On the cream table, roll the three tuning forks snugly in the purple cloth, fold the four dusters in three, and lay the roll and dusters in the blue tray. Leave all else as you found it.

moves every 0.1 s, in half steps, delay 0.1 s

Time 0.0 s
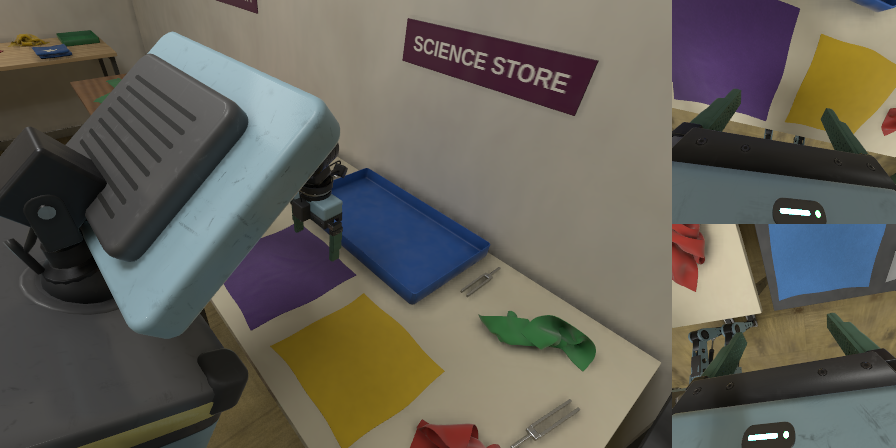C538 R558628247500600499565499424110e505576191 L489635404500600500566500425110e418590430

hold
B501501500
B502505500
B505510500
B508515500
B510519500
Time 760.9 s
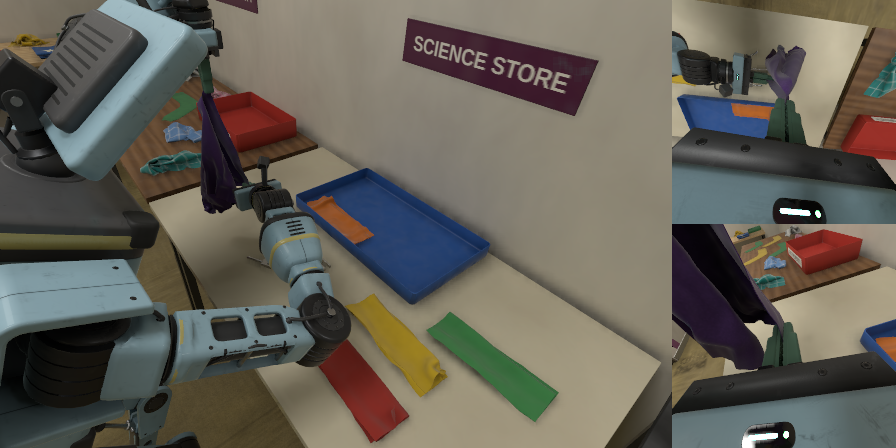C538 R441640466454531583588499548002e491637349 L426575464500600500448500586002e360556478

hold
hold
hold
hold
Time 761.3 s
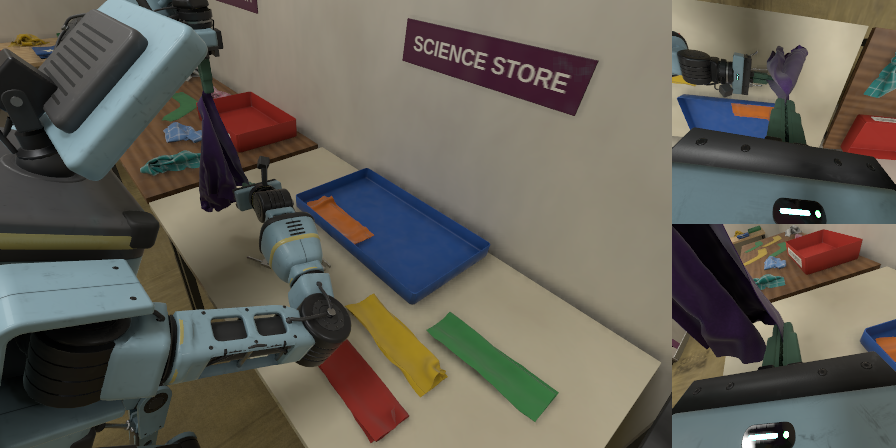C538 R441640466454531583588499548002e491637349 L426575464500600500448500586002e360556478

hold
hold
hold
hold
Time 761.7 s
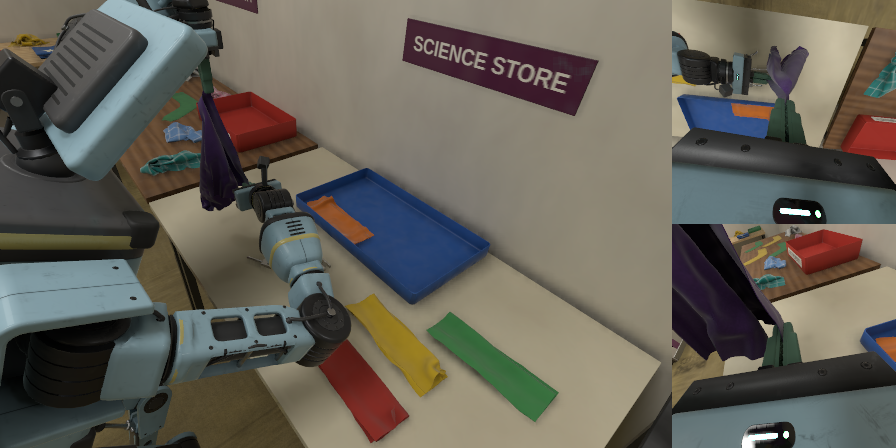C538 R441640466454531583588499548002e491637349 L426575464500600500448500586002e360556478

hold
hold
hold
hold
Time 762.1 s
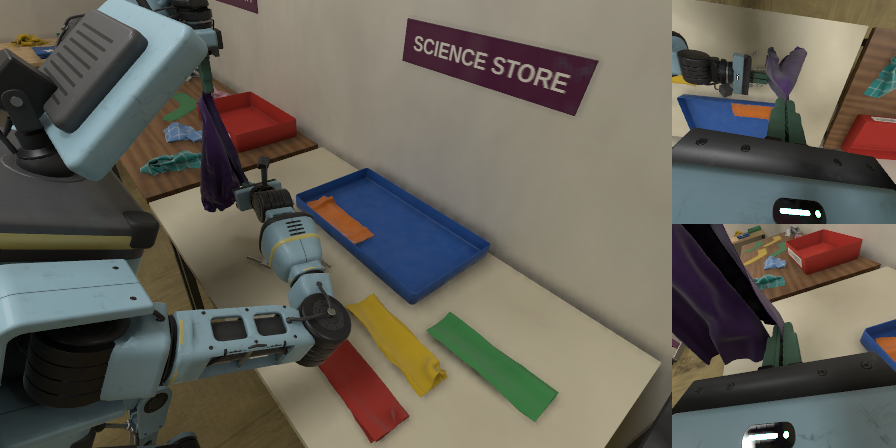C538 R441640466454531583588499548002e491637349 L426575464500600500448500586002e360556478

hold
hold
hold
hold
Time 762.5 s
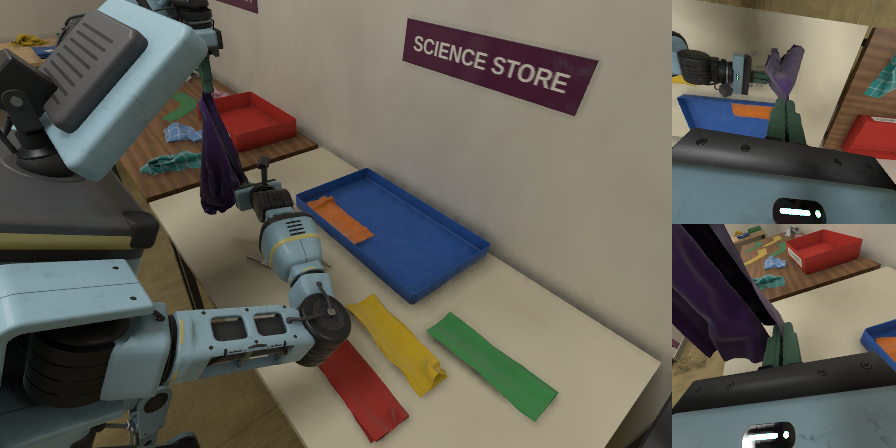C538 R441640466454531583588499548002e491637349 L426575464500600500448500586002e360556478

hold
hold
hold
hold
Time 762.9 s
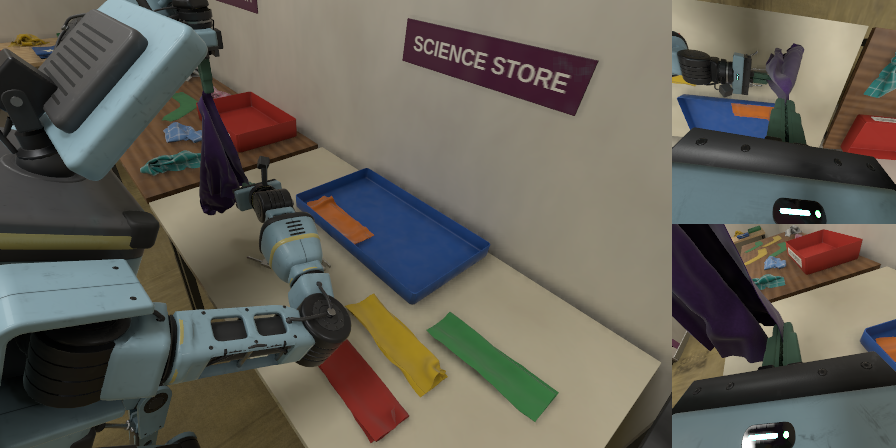C538 R441640466454531583588499548002e491637349 L426575464500600500448500586002e360556478

hold
hold
hold
hold
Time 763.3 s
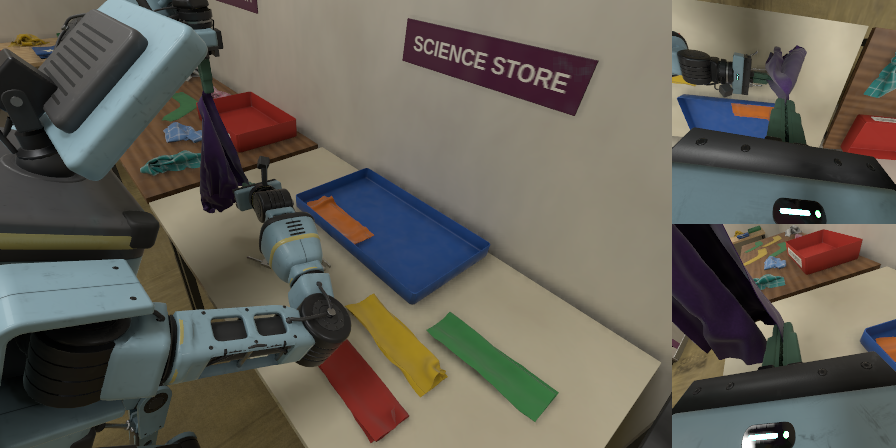C538 R441640466454531583588499548002e491637349 L426575464500600500448500586002e360556478

hold
hold
hold
hold
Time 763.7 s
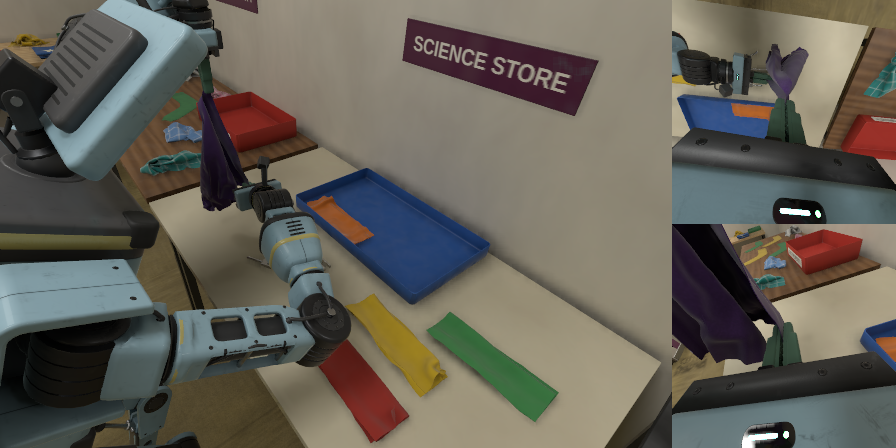C538 R441640466454531583588499548002e491637349 L426575464500600500448500586002e360556478

R501498497 L498498501
R506492487495500498500 L495496504
R514484475492498495500 L490494508e487492499
R521474464488498492500 L487494511e482490498
R522468457484498491500 L486494514e482492498
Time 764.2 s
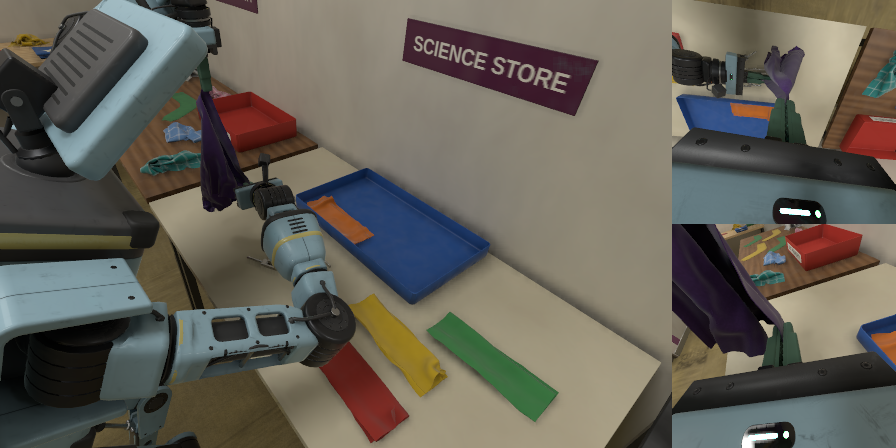C538 R444636461455537581587499549002e495632346 L424574466500600500448500586002e357555478

R523466455483496489500 L486496514e484498502
R525462454483494489500 L486500514e484500504
R524458452480496488500 L486504514e484502504
R524456450480496486500 L486506514
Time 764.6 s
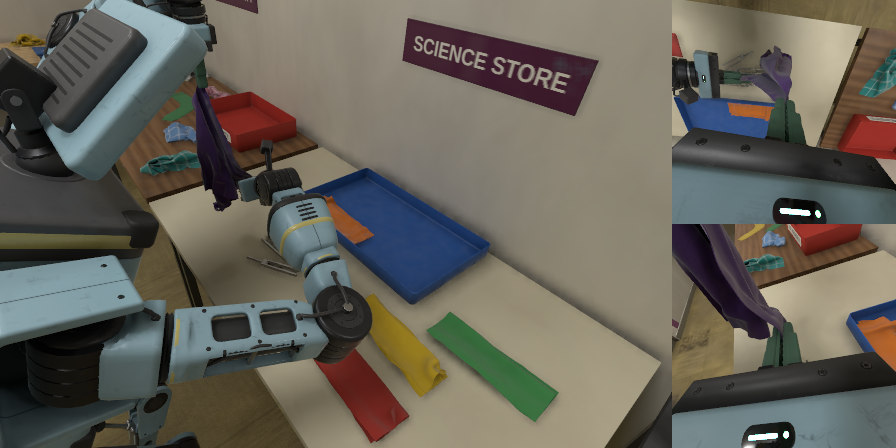C538 R449628451456551575586499551002e501621342 L421574469500600500448500586002e354555478

R522454451480496486500 L487510511
R520452452478494487500 L491516510
R520454452478494487500e511434489 L493522509
R520454452477494485500 L492526507500502500500
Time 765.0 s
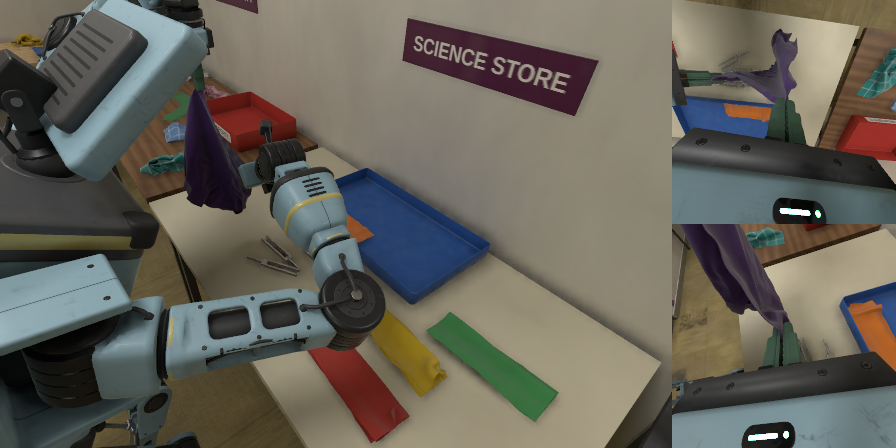C538 R454617439460567563584498555002e504608339 L419578471500600500449500586002e351557480

R517454450477496485500 L493534505
R517454450477496485500 L495540504
R516452453475494484500 L499544503
R513450456475494484500 L502550499
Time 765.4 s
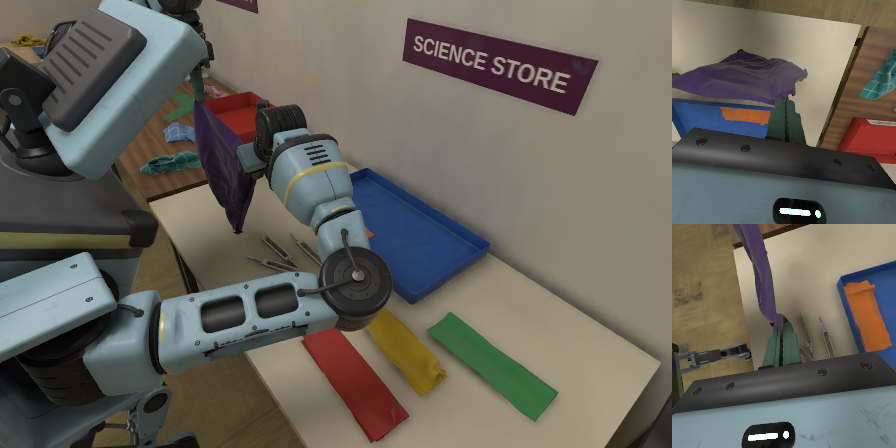C538 R457608429466579550582499557002e504595338 L418586472500600500449500586002e349561483

R507454463477494485500 L503550497e493518509
R503462469480496486500 L504548494e494514507
R501472476483496489500 L506538493
R502478482488498492500 L506528493
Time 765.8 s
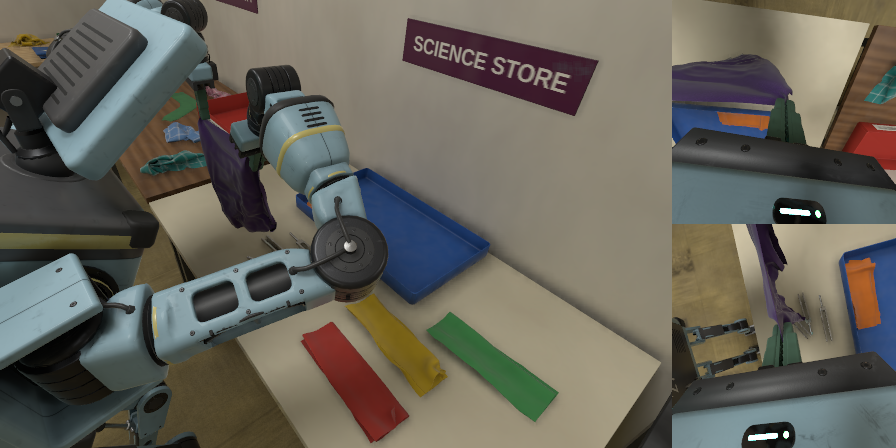C538 R458599422473589537580500560002e502585340 L419595471500600500449500586002e348565485

R501488491494498496500 L505516496
hold
hold
hold
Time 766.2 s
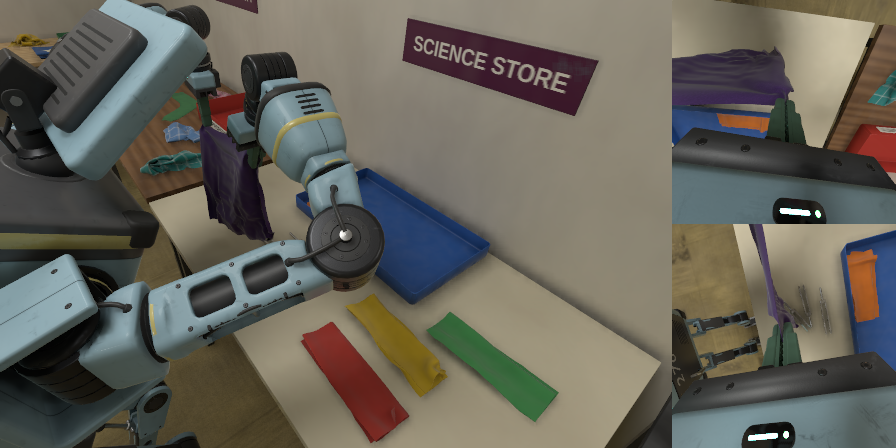C538 R458598421474590534579500561002e502583341 L420598470500600500449500586002e348566485

hold
hold
hold
hold
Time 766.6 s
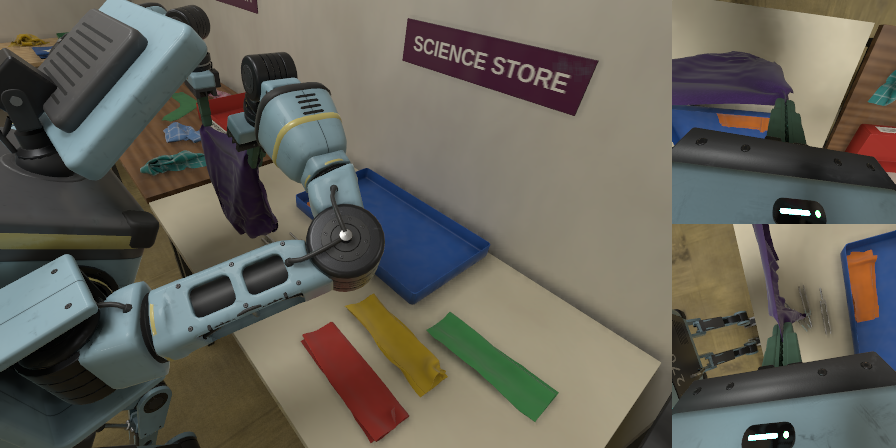C538 R458598421474590534579500561002e502583341 L420597470500600500449500586002e348566485

hold
hold
hold
hold
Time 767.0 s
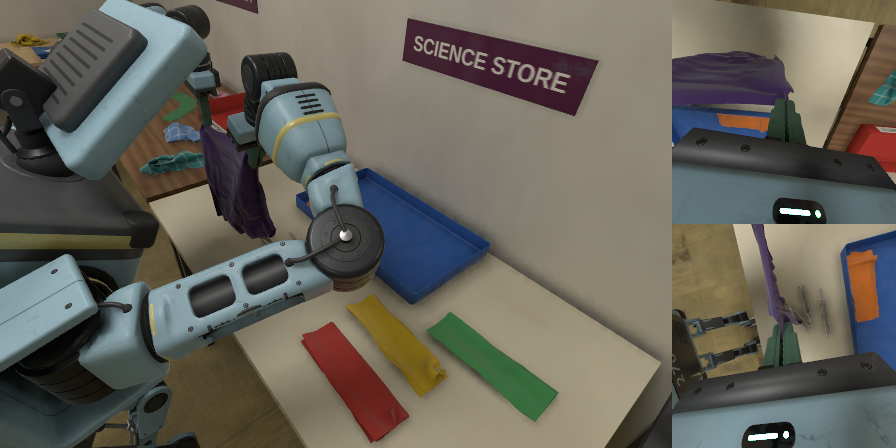C538 R458598421474590534579500561002e502583341 L420597470500600500449500586002e348566485

hold
hold
hold
hold
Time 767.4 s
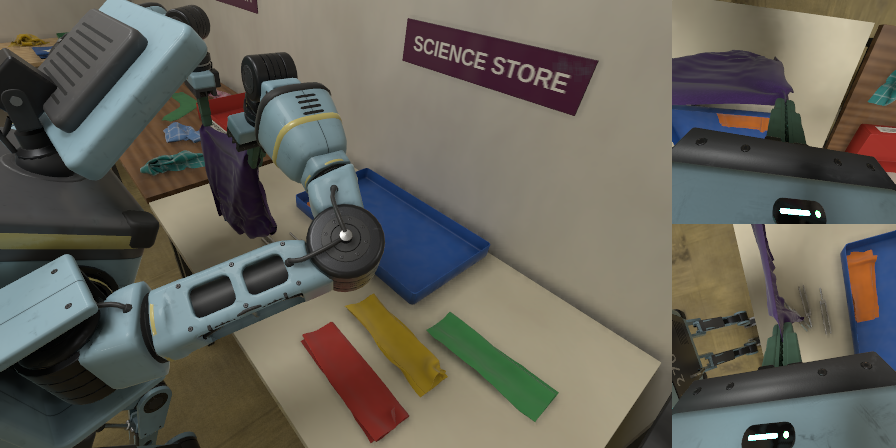C538 R458598421474590534579500561002e502583341 L420597470500600500449500586002e348566485

hold
hold
hold
hold
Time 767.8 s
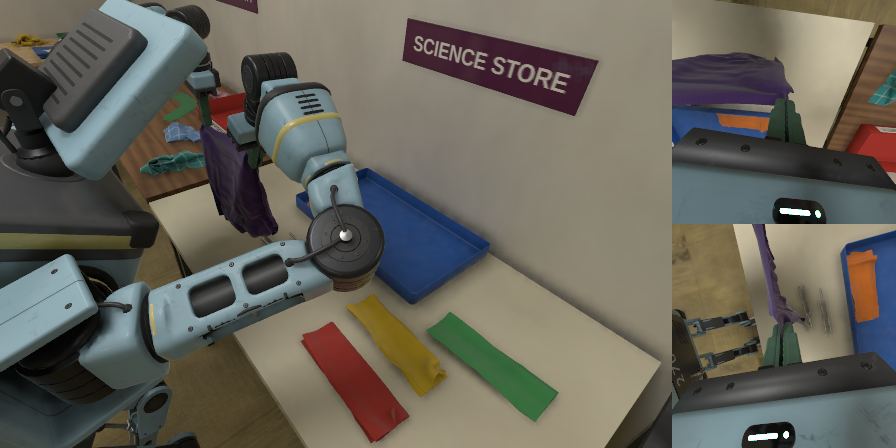C538 R458598421474590534579500561002e502583341 L420597470500600500449500586002e348566485

hold
hold
hold
hold
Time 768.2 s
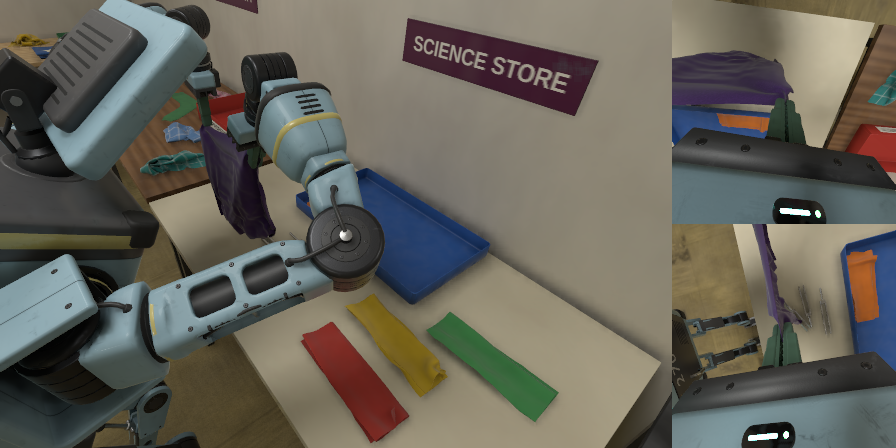C538 R458598421474590534579500561002e502583341 L420597470500600500449500586002e348566485

hold
hold
hold
hold
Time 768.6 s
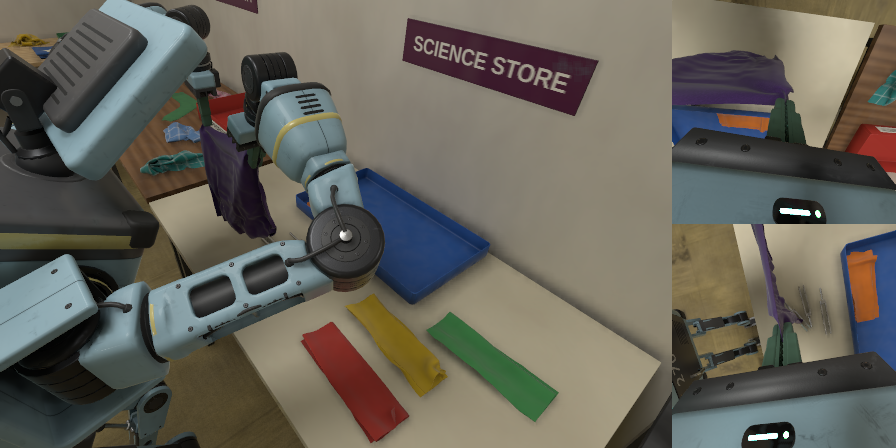C538 R458598421474590534579500561002e502583341 L420597470500600500449500586002e348566485

hold
hold
hold
hold
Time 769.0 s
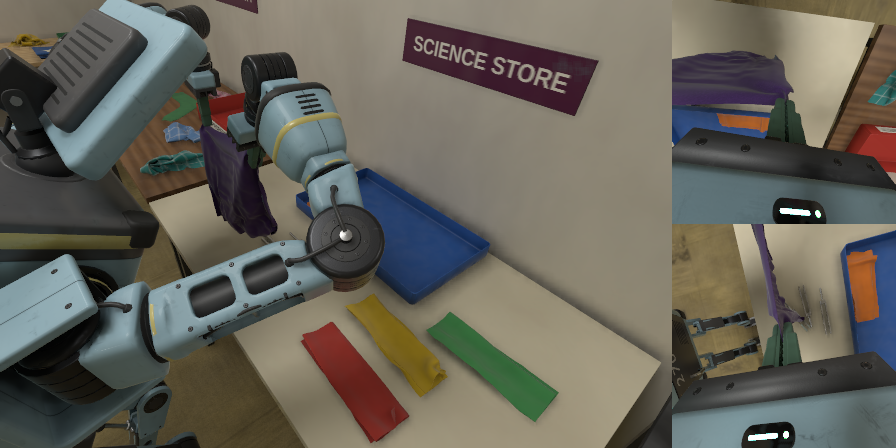C538 R458598421474590534579500561002e502583341 L420597470500600500449500586002e348566485

hold
hold
hold
hold
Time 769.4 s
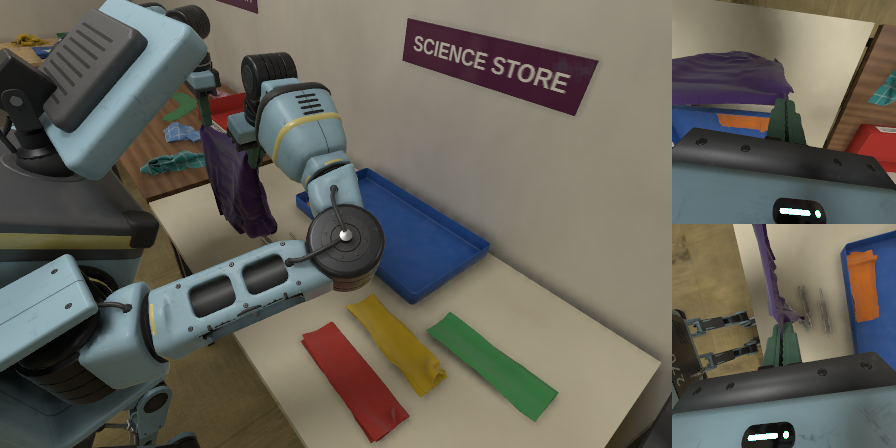C538 R458598421474590534579500561002e502583341 L420597470500600500449500586002e348566485

hold
hold
hold
hold
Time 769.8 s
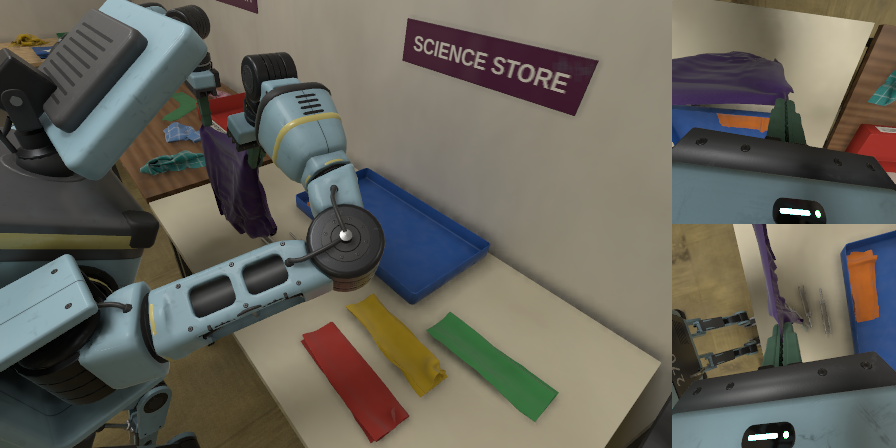C538 R458598421474590534579500561002e502583341 L420597470500600500449500586002e348566485

hold
hold
hold
hold
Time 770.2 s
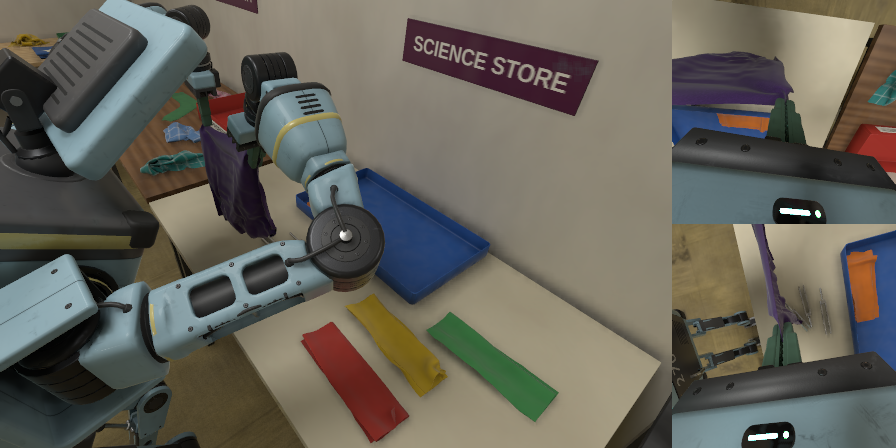C538 R458598421474590534579500561002e502583341 L420597470500600500449500586002e348566485

hold
hold
hold
hold
